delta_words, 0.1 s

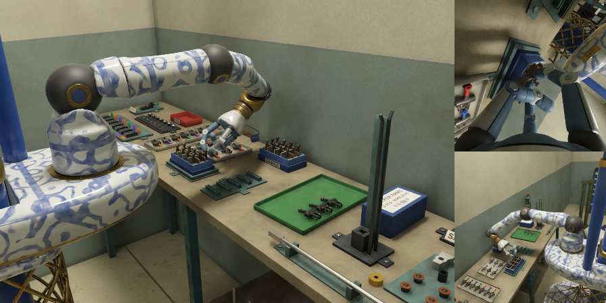R -72 474 1209, -65 62 -43, -51 -78 -36, 25, tips 0 28 99, 15 7 144, -15 8 143. Base. Camera 539, -1 37 93, 100 4 0

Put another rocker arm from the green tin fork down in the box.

R right 8 up 20 away 2 tipaway 3 tipright 6 open 1t500501503i499501502m501500502 B500500500
